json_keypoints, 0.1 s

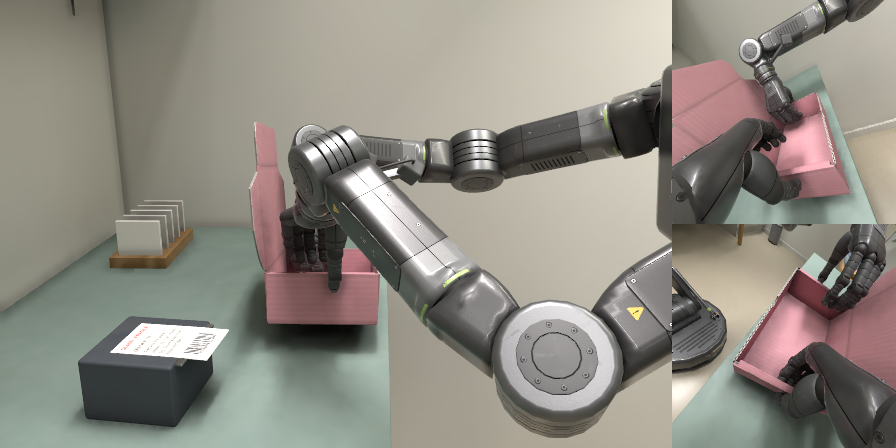R 580 -177 832, -11 -12 -99, -8 99 -11, 5, tips 11 33 124, 20 52 123, 4 54 123, -12 57 120, -27 55 109. L 551 13 910, 0 -19 -98, -40 90 -17, 62, tips 16 -14 124, 21 -91 125, 4 -91 125, -12 -92 122, -27 -94 108. Base. Camera 416 780 1200, 15 -95 -28, -99 -15 -1
{"right": {"points": [593.7, -163.4, 950.2, 581.3, -189.5, 833.0, 579.3, -165.0, 830.4], "thumb": [10.6, 33.1, 123.7], "index": [20.2, 51.6, 122.7], "middle": [4.3, 54.0, 122.7], "ring": [-12.2, 57.4, 120.2], "little": [-27.2, 55.1, 109.0]}, "left": {"points": [550.5, 35.6, 1027.5, 534.3, 49.7, 902.5, 567.1, -24.0, 916.8], "thumb": [16.2, -14.4, 124.3], "index": [21.2, -91.2, 125.3], "middle": [3.9, -91.4, 125.2], "ring": [-12.4, -91.8, 122.0], "little": [-27.3, -93.6, 107.6]}, "base": [0.0, 0.0, 0.000]}

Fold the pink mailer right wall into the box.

{"right": {"points": [593.3, -161.0, 947.2, 580.6, -184.8, 829.8, 578.8, -165.0, 827.7], "thumb": [16.4, 57.3, 114.8], "index": [20.3, 44.2, 119.5], "middle": [4.3, 52.0, 121.7], "ring": [-12.2, 57.3, 120.1], "little": [-27.7, 54.6, 109.1]}, "left": {"points": [551.7, 35.5, 1032.3, 535.5, 48.8, 907.4, 568.0, -24.0, 921.7], "thumb": [17.2, -14.4, 125.3], "index": [21.2, -90.9, 125.0], "middle": [3.9, -90.9, 125.2], "ring": [-12.4, -92.0, 122.0], "little": [-27.9, -93.0, 108.3]}}
